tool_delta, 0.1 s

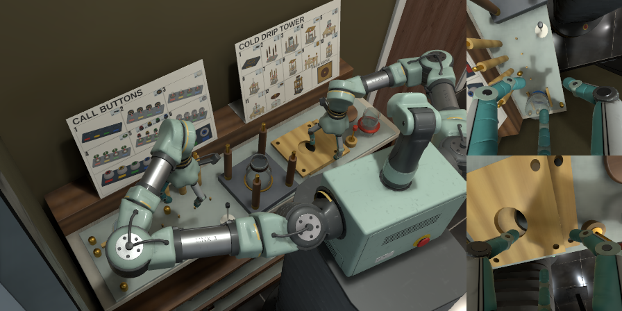R 320 1274 1038, 0 100 0, 98 0 -19, 92, tips 0 -54 147, 47 27 147, -47 27 147. L -129 1098 723, 0 100 0, 76 0 -65, 69, tips 0 43 146, 37 -21 146, -37 -22 147. Base. Camera 1345, 0 79 61, 100 0 0

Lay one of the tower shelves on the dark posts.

R500500504t500500500i500500500m500500500 L500500500500500500501t500499500i500500500m500500500 B500500500
